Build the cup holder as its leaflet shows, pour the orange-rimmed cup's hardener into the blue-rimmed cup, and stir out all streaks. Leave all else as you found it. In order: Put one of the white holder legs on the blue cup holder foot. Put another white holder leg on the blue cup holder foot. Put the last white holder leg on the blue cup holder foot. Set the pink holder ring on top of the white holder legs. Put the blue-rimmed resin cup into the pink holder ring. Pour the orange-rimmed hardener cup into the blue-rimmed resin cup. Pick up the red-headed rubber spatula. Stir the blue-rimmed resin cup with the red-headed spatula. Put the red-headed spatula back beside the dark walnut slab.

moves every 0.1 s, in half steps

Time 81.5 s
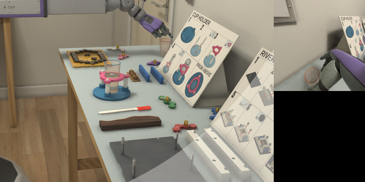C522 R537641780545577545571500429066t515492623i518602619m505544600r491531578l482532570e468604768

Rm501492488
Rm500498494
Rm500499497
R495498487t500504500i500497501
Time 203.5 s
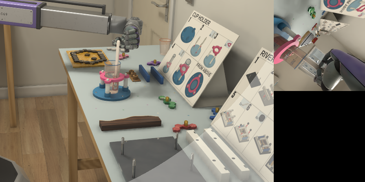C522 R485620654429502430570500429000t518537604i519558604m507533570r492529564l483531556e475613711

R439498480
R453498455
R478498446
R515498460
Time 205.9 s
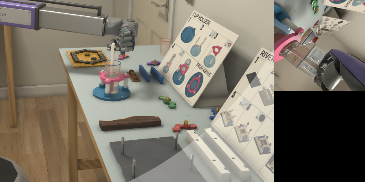C522 R482621647429502430570500429000t517536605i519557604m507533570r492529564l483531556e473614705

R522502524
R511500528
R501500527
R487498518
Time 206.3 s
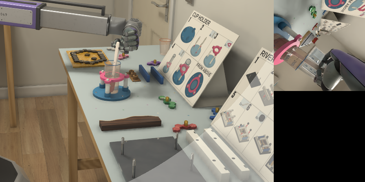C522 R485621652429502430570500429000t517536605i519557604m507533570r492529564l483531556e476614710

R478498510
R470498498
R467498488
R470500478
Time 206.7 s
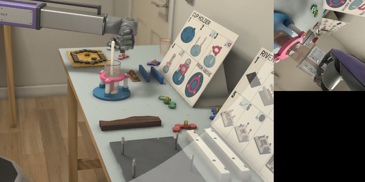C522 R480621653429502430570500429000t518536604i519557603m507533570r492529564l483531556e471614710

R476500472t500503497i501495497
R486502469500500500500
R497502472
R509502479
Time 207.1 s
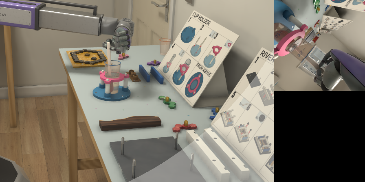C522 R477621648429502430570500429000t517536604i519557604m507533570r492529564l483531556e468614706

R520502487
R527502499
R530502509
R527500520
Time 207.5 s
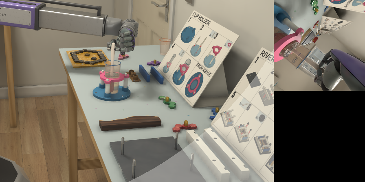C522 R482621647429502430570500429000t516537604i519558604m507533570r492529564l483531556e473614706

R522500524
R512500527
R500498525
R487498518
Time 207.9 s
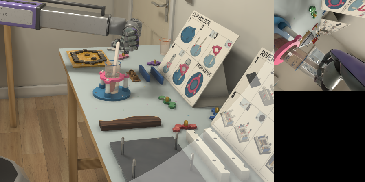C522 R485621652429502430570500429000t517536604i519558604m507533570r492529564l483531556e476614710

R478498510
R471498497
R468500487
R470500478
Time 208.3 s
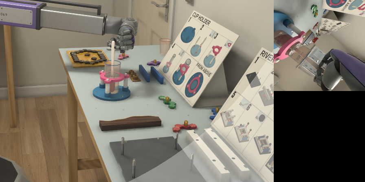C522 R480621653429502429571500429000t518537604i519558604m507533570r492529564l483531556e471614710

R474500473
R484500470
R497502472
R509502479
